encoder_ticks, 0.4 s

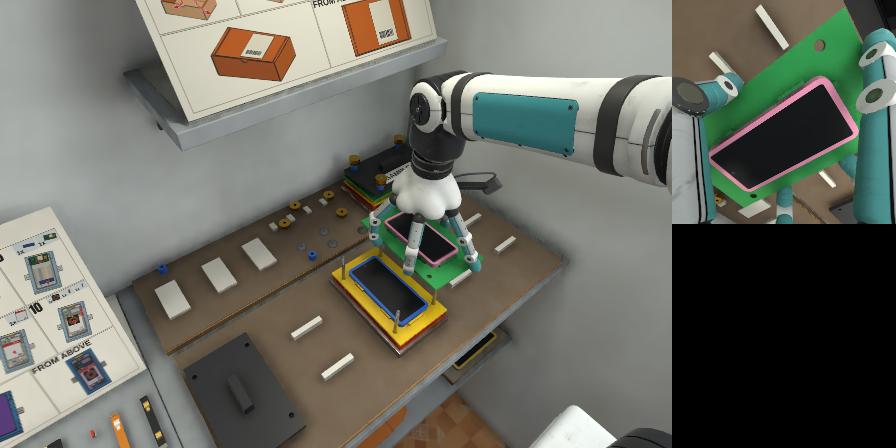R joints 11 -1 111 1 70 -100, 478 -79 146, -1 2 -100, 3 100 2, 118, tips 0 -69 147, 99 -32 140, 39 54 147, -38 53 147, -100 -32 140. Torso joints 534. Base. Camera 186 309 648, 57 -42 -70, -60 -80 -1
2177,2041,3316,2058,2840,912,118,0,-69,147,99,-32,140,39,54,147,-38,53,147,-100,-32,140,534,0,0,2048

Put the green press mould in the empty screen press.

2105,2034,3347,2052,2813,973,103,0,-52,147,96,-32,142,32,41,147,-33,40,146,-99,-32,141,535,0,0,2048
